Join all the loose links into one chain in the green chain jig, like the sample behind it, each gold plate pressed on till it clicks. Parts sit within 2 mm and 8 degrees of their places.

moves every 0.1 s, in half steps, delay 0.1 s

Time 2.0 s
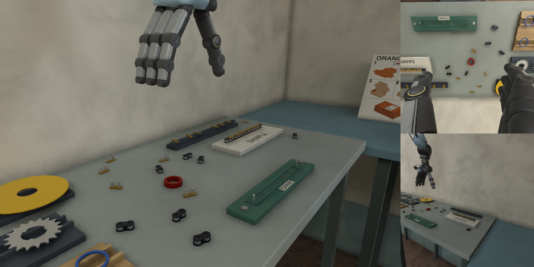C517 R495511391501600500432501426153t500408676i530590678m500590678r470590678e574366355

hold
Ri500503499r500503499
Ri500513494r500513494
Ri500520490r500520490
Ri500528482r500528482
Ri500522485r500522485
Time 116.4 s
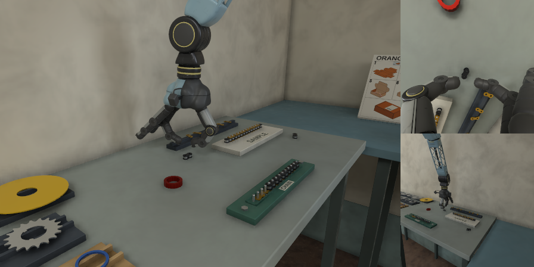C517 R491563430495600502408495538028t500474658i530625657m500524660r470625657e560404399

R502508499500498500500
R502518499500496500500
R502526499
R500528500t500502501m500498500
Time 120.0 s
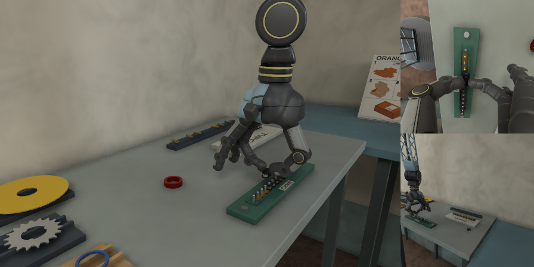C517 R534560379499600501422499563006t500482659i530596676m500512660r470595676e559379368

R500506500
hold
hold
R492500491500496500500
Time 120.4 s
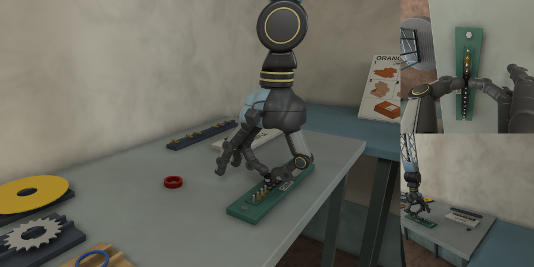C517 R534561378500600500422500563006t500482659i530596676m500512660r470595676e559380368

R486502483500492500500
R483504480500490500500
R483504483500492500500
R491504489
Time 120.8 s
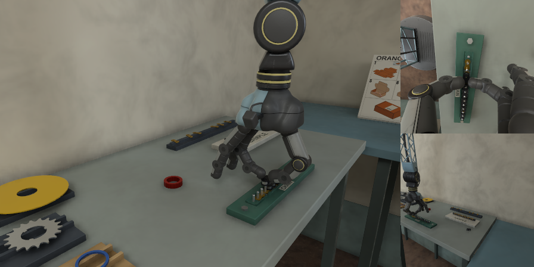C517 R532562375500600500419500559006t500482659i530596676m500512660r470595676e556380366

R496504495
R500506500
R501506502
R501508502
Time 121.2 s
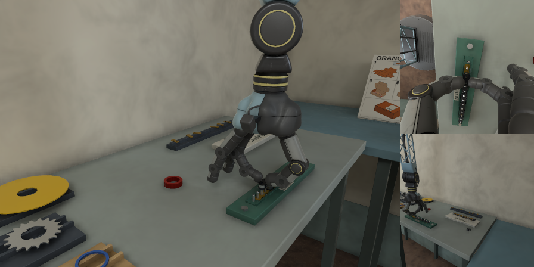C517 R531563375500600500418500558006t500482659i530596676m500512660r470595676e554381366

R500508500
R500506500
hold
hold
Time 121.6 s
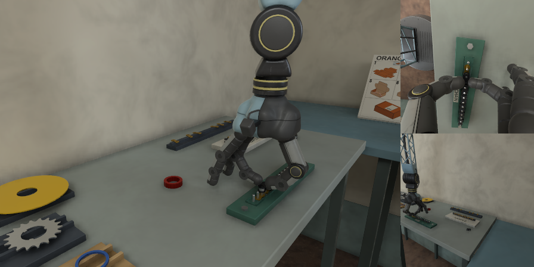C517 R531564374500600500418500558006t500482659i530596676m500512660r470595676e553382366

R502508499505506506500t500504498i500499501m500493497
R502516499509512511500t500501499i500499500m500498499
Rt500499500i500500499m500501500
R502504499503504503500i500501500
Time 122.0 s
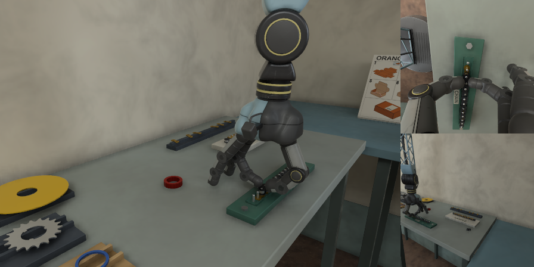C517 R531566374495600504422494562007t500482659i530595676m500512661r470595676e548383361

Rt500498500i500501500m500501500
Rt500497500i500509496m500504500r500509496
R500498500t500495500i500517490m500507500r500517491
R501494502t500494500i500519489m500508500r500518489
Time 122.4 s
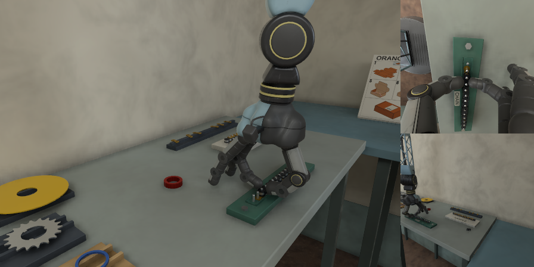C517 R531567374495600504422493562011t500480659i530600674m500514661r470599675e548383361

R501476502t500497500i500518488r500514490
R504462507500506500500t500499499i500513490r500512491
R519462539500530500500i500509493r500512491
R537476576500558500500
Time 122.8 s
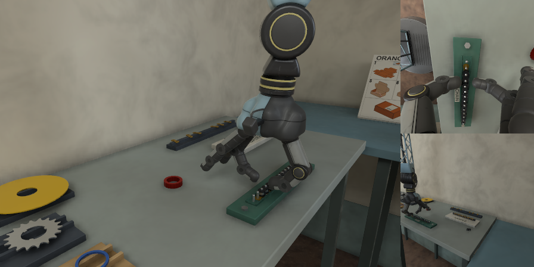C517 R532561376495600505424493565021t500476658i530621660m500521661r470618663e555378361

R550490604498578501500
R556498615498588501500i500501499r500501499
R557500619500592500500
R557500619499592498500
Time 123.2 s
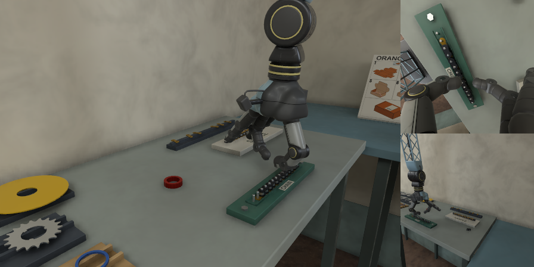C517 R542559397497600506471494596022t500476658i530624657m500521661r470624658e565379373

R557500619499592498500r500501499
R558500621500592500500e523518546
R558500621502592499500e517520543
R557500619502590499500e510524541
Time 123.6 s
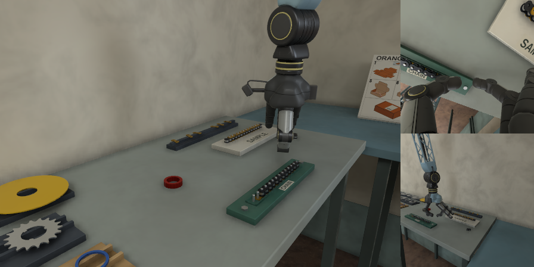C517 R553559422502600505537495593022t500476658i530625657m500521661r470625657e570382383

R557500619502590499500
R558500618500590500500
R557500619500590500500
R558500618503590500500
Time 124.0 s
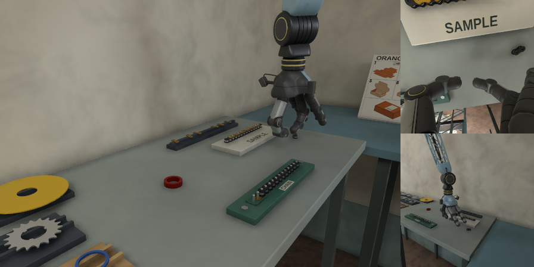C517 R565559446505600502586495550022t500476658i530625657m500521661r470625657e571389392

R554500609503584500500
R547500598502576499500
R538504580500560500500
R527512558500544500500
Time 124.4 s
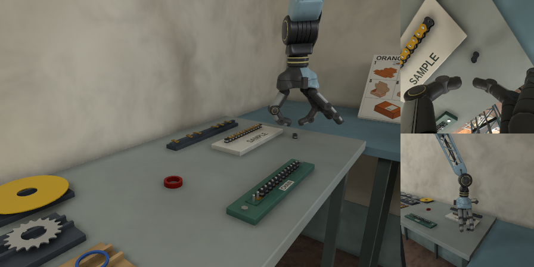C517 R575559466505600499600495499022t500476658i530625657m500521661r470625657e569396398

R515518531503524500500
R506522511
R500514500
R502506499
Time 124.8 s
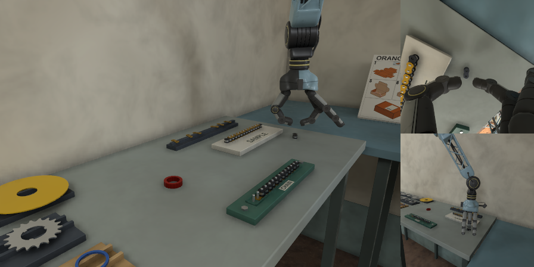C517 R578562474505600499597495478022t500476658i530625657m500521661r470625657e568403404

hold
hold
R500508500500504500500
R500518500500508500500
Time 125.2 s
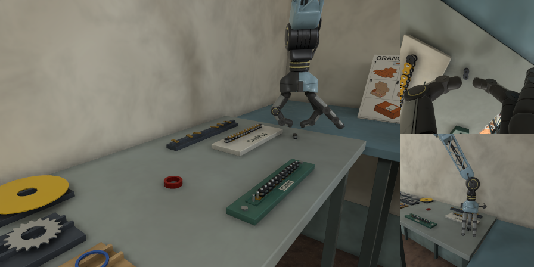C517 R578563474505600499598495479022t500476658i530625657m500521661r470625657e568403404

R502528499
R500530500500504500500t500502500m500497499
R500524500t500505500m500494499
R499516498
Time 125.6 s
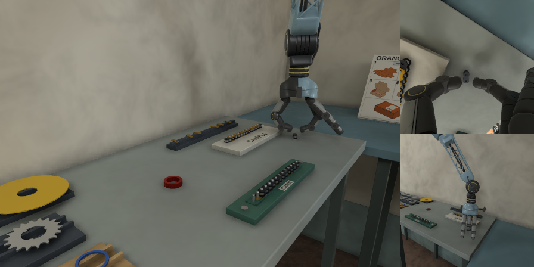C517 R578569474505600499597495474020t500477657i530625657m500520660r470625657e567407407

R500508497t500504500m500495500
Rt500503500m500495500
R500500500t500503500m500495500
Rt500504500m500495500
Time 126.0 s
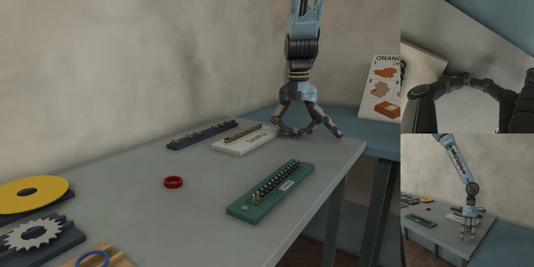C517 R578570474505600499597495474009t500482658i530625657m500513660r470625657e567408407

Rt500504500m500495500
Rt500500499i500499501m500497498r500499501
Rt500502498i500495504m500494496r500495504
Rt500503497i500493506m500492494r500493506
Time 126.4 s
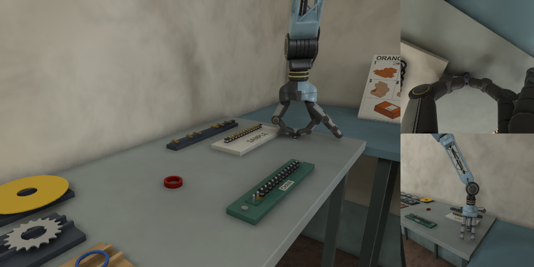C517 R578570474505600499597495474007t500482658i530624658m500512660r470624658e567408407

R500498500t500504497i500493506r500493506
R500478500t500506497i500492506m500492496r500492506
R498458494500496500500i500492506r500492506
R485444469500476500500i500492506r500492506
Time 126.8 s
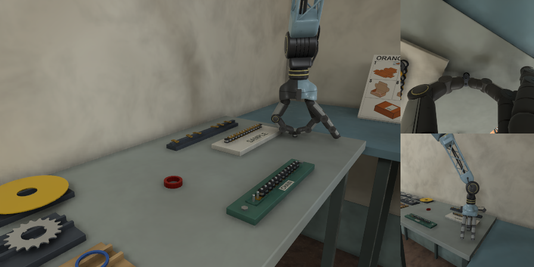C517 R578566474505600499597495475007t500482658i530614665m500512660r470614665e567405405

R470448439500454500500i500492505r500492505e515434452
R455466408500432500500i500492505r500492505
R445486390498416501500i500493504r500493504
R439498379498408501500i500492504r500493504
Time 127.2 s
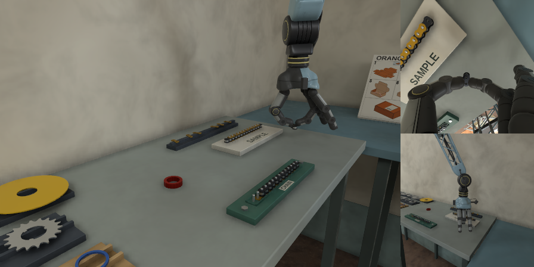C517 R570559457504600501598496520007t500482658i530605671m500512660r470605671e570392395

R438500378498406501500
R439500376498406501500i500494503r500495503
R441500378498406501500i500494502r500496502
R440500381496408501500
